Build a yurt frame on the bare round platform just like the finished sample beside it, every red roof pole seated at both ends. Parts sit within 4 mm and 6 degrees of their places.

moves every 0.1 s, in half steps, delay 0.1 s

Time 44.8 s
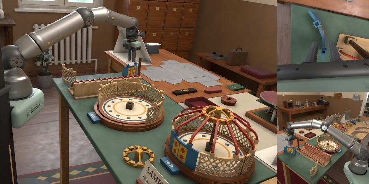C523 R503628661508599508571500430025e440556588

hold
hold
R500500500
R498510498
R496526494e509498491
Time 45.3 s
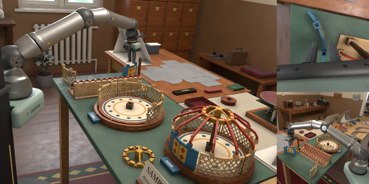C523 R503628661509599509571500430025e440556588

R499544492
R500558496
R500556500
R500540500
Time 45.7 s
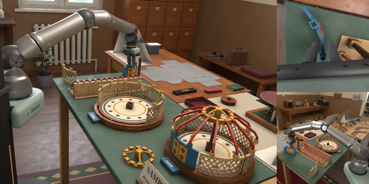C523 R503639660508599509571500430025e442559587

R500522500
hold
hold
hold
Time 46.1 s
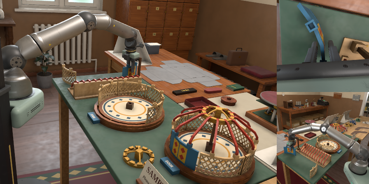C523 R503643660509599509571500430025e442560587

R500500500500498500475
hold
hold
hold
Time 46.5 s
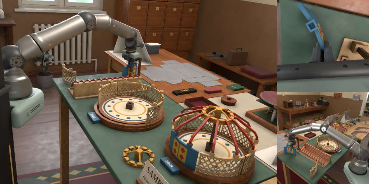C523 R503643660509599509572500430006e442560587

R500488498
R498464498500502500500
R497432486500508500500
R492402467500516500500
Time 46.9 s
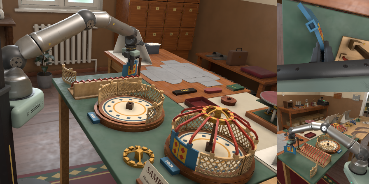C523 R502635658509599508570500428006e441555586

R490384449500528500500
R486380437500542500500
R483388425500552500500
R480394414500554500500
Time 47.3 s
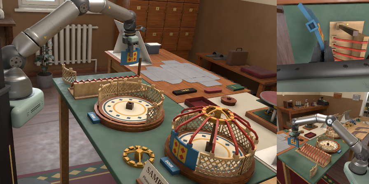C523 R499610645512599506545500411006e432535576

R477408402500556500500
R476430388500556500500
R473454376500556500500
R471478366500556500500e441442430
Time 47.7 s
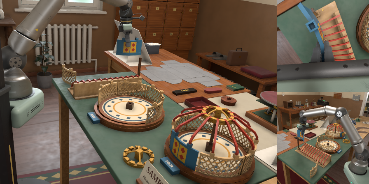C523 R494594621514599502505501400006e418518562

R470498364498556500500e445452434
R467512365498556500500
R467518365498556500500
R467518365500556500500
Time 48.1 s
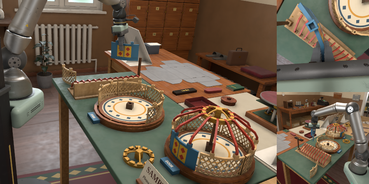C523 R487595590514599495462501407006e405508549

R467516365500556500500
R467516365498554500500
R469518368498554500500
R467518367498556500500
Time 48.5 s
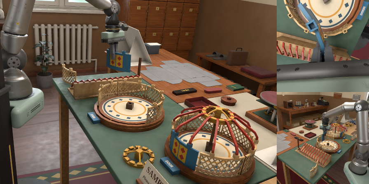C523 R481598564512599490431501428006e397505541

R467520367498552500500
R467526367498544500500
R472546384498532500500
R478574412500518500500
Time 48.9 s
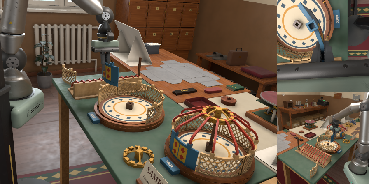C523 R473604535508599486409501458006e390503534

R488598447500508500500
R496612478
R500598496498500500500
R500566500e551516510
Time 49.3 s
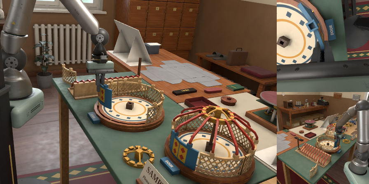C523 R471628525506599485407500463006e404506537

R498536502500498500500
R500514500
hold
hold
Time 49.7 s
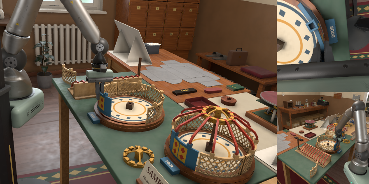C523 R471633525506599485407500463006e408507537

hold
R500502500
R500506500500500498500
R500508500
R502506500500498498500
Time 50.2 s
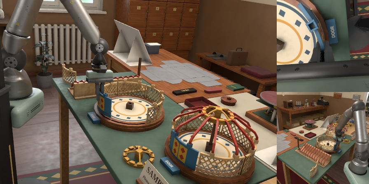C523 R471634525507599485407501463006e408508537

R500506500
R498508502500502500500
R500510502
R500510500502502502500
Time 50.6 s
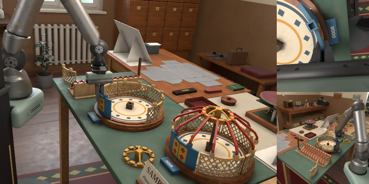C523 R471636525507599485407501463006e410508538

R502510498504500502500
R502510498506500502500
R502510498
R502506498502500500500
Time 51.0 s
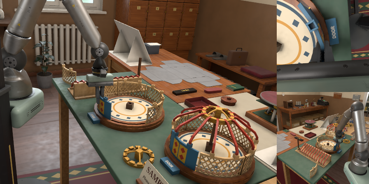C523 R471638525505599488407501463006e412509537

hold
hold
R500500500500500500519
hold
hold
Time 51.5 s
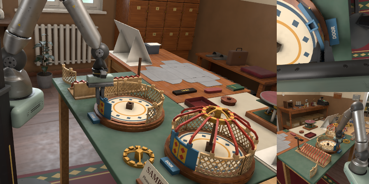C523 R471638525505599489407501463025e413509537

hold
R500490500
R500470500
R496444506
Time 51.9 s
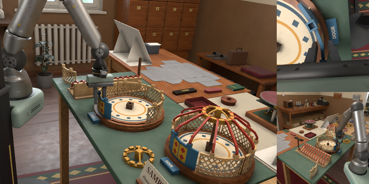C523 R471638525505599489407501463025e412509537

R491416515
R475416538500498500500
R453446573502496500500
R437478598504494502500
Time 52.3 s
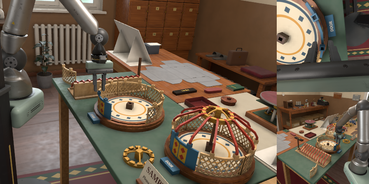C523 R467620531506599489407502462025e393503534

R432494606504492504500
R432502608504492504500
R430504609504492502500
R430504607504490502500
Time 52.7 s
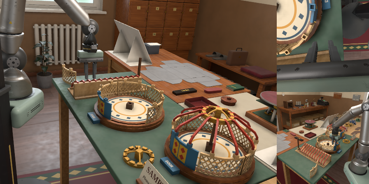C523 R453619555505600492410501457025e384502534

R430506607506490504500
R432506610506492504500
R432506608504492502500
R432504610504492502500
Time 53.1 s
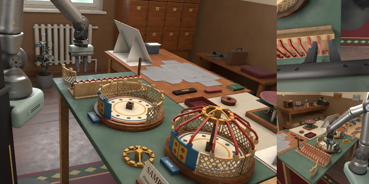C523 R439620575504600495413501451025e383502536

R432504610506492504500
R430506609506490504500
R430508609506490504500
R432514606504492504500
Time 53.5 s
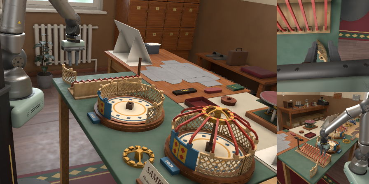C523 R422621602502600498417500445025e386503546

R439522600504494502500
R450530581504496502500e528518556
R468534550
R486528523
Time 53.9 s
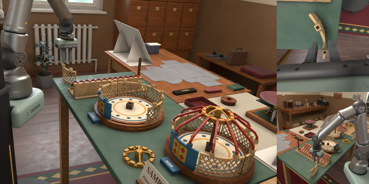C523 R409626621500600499419500441025e391507558

hold
R500502502
hold
hold
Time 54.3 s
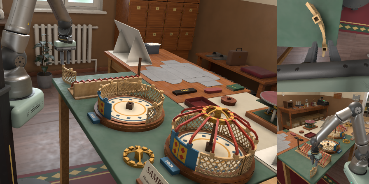C523 R408628623500600500419500441025e392508559

R498520494500498500500
R499540490500496500500
R498556494
R500562498500498500500
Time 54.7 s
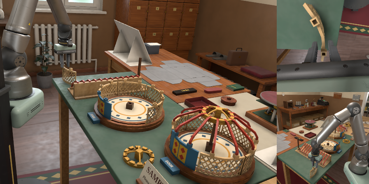C523 R408634622500600500420500440025e393509562

R500550500
R500530500
R500514498
R500504500
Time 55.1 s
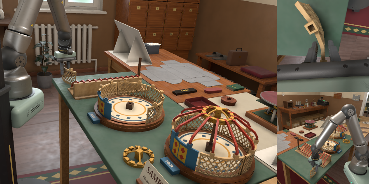C523 R408644622500600500420500439025e397512569

hold
hold
R500500500500500500475
hold
hold
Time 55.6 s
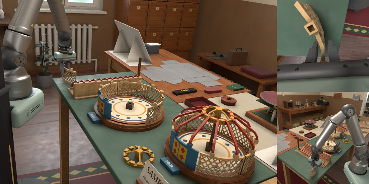C523 R408644622500600500420500439006e397512569

hold
R500496500
R500480498
R504458494500498500500
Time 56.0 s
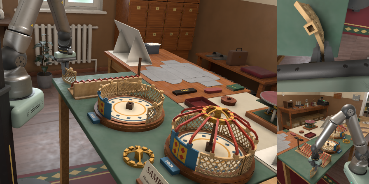C523 R408642622500600500420500439006e396512568

R520430475500496500500
R535412456500494500500
R549412435500488500500
R559422424498484500500
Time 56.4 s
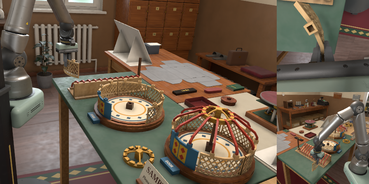C523 R414627615500600501423500436006e392506556

R566432416498482500500
R568440411498480498500
R573450407498480498500
R575460403498480500500
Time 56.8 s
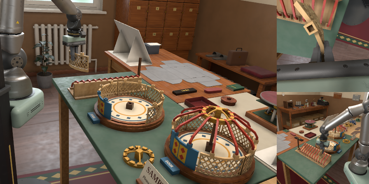C523 R430611593501600500434501424006e381502536

R577472401498480500500
R579480401498480498500
R579488399498480498500
R581494397498480498500
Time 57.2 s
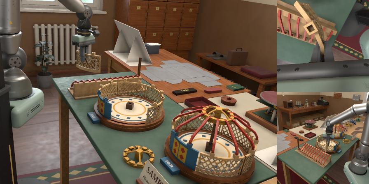C523 R447606571501600500447501415006e379502532

R581498397498480498500
R581498399498480498500
R581498397498480498500
R581500397498480498500
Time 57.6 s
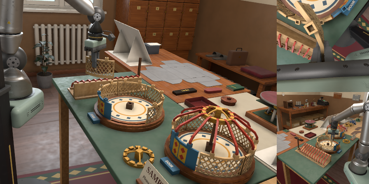C523 R463605551502600500459501409006e384502532

R579500399498480498500
R579500397498480498500
R579500397498480498500e569516491
R579502399498482498500
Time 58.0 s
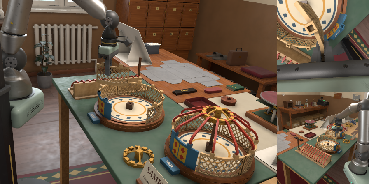C523 R481605529503600500474501403006e397504534

R579508399500484498500
R575520405500488498500
R557554426498492498500
R535586454
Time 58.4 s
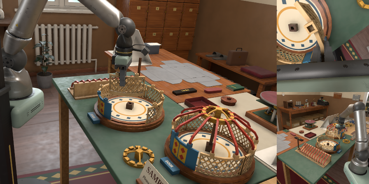C523 R497609507504600500484501401006e414510530

R518602479
R504602496
R500578502
R500546504
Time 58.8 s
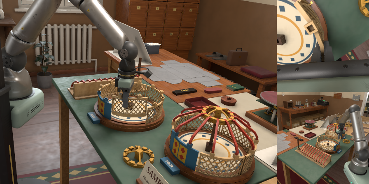C523 R500630503504600500485500401006e428517527

R500520502500498500500
hold
R500500500
hold
hold
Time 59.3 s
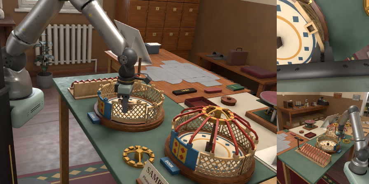C523 R501634503504600500486500401006e431520527

hold
R500502500
R500506502502500498500
R500508502
R500506500
R500506500500502500500
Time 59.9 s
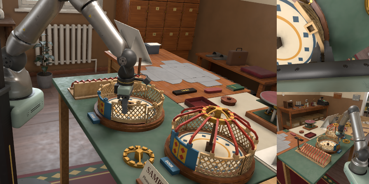C523 R501636503505600501486501401006e432520527

R498508500
R498508500500502502500
R500510500500502504500
R502510500500500504500
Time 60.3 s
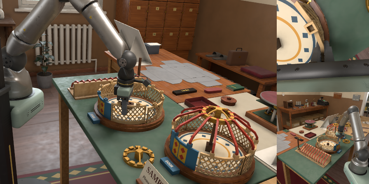C523 R500638503503600500485501401006e433521527

R502510500500500504500
R502510500500500504500
hold
hold
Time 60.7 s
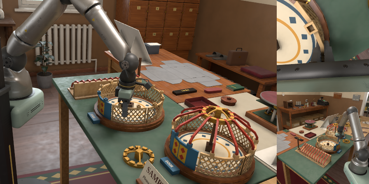C523 R501639503500600500485500401006e435523527

hold
R500502500500500500520
hold
hold
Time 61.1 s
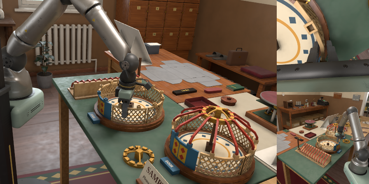C523 R501640503500600500485500401026e435523527

hold
R500488500
R500466500
R502438506
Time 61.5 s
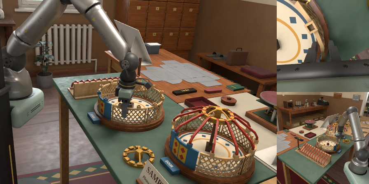C523 R501638503501600500485500401026e435522527

R503410516
R505408544500496500500
R510432585500492502500
R514460615500486502500
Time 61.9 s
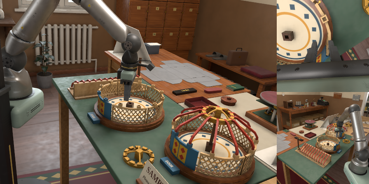C523 R502620511501600500487500401026e426516530

R515476625500482500500
R515480625500482500500
R515484627500480500500
R515486627500480500500
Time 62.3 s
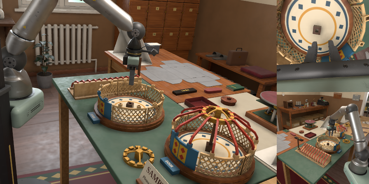C523 R505614538500600500500500400026e424515539

R515484627502480500500e512512533
R515484627502480500500e516516533
R515484627500480500500
R515486629500480500500
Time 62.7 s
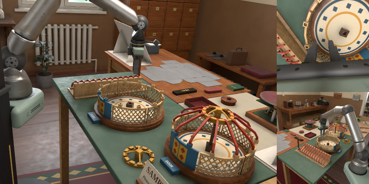C523 R509610570500600500518500402026e427519550

R515486627500480500500
R515486625500480500500
R515486629500480500500
R515486627500480500500
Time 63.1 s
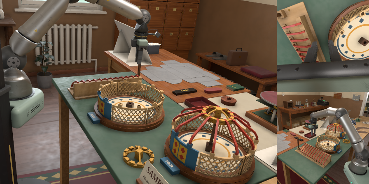C523 R512607599500600500533500406026e432527562

R515486627502480500500
R515492623502482500500
R514502613500486498500
R513512599500490498500
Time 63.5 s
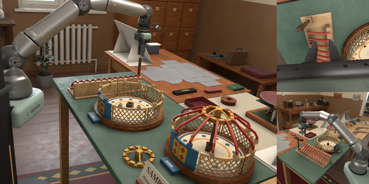C523 R515604623500600500544500410026e438539572

R509522567
R506528534
R501514514
R502504504
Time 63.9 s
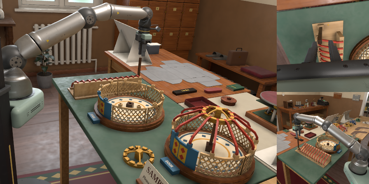C523 R516609636500600500547500412026e444555583

hold
hold
R496516504500498500500
R491536507
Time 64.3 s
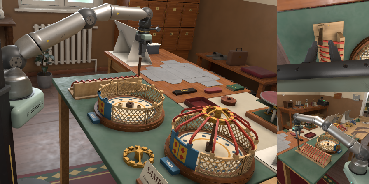C523 R516609636500600500547500412026e444555582

R493556508500498500500
R498562502
R500552498
R500532500
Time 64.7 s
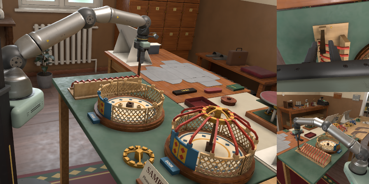C523 R515623637500600500548500412026e443555583

R500514500
hold
hold
R500500500500500500474
hold
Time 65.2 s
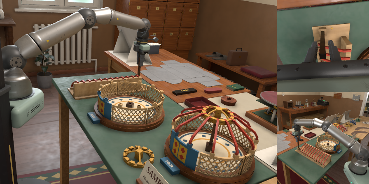C523 R515624637500600500548500412026e443556583

hold
hold
R500498500
R500482500
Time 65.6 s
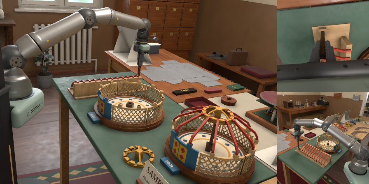C523 R515624637500600500548500412011e443556583

R500464500
R500446500
R500432494500502500500
R498416470500508500500
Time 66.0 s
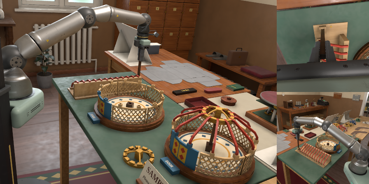C523 R515615637500600500548500412011e443555583

R494408441500516500500
R490422411500522502500
R487444393500526502500
R488462379500530500500
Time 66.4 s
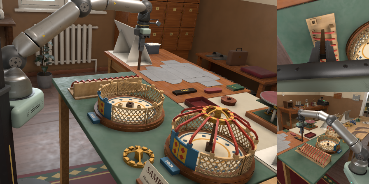C523 R513596619500600500533500406011e436536571

R487472377500530500500
R487478377498528502500
R489482375498528502500
R489490375500530500500
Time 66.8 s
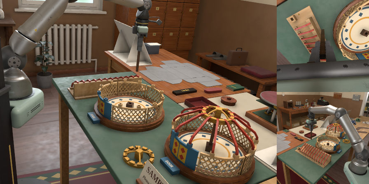C523 R511591591500600500511500401011e427522558

R487500375500530500500
R487510375500528500500
R489520377500528500500
R488534381498528500500e489486459
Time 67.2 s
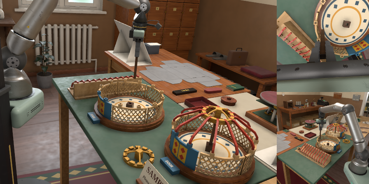C523 R508593563500600501488501401011e421515547

R490546387498526502500
R491558405500520502500
R493564429500512500500
R497554460
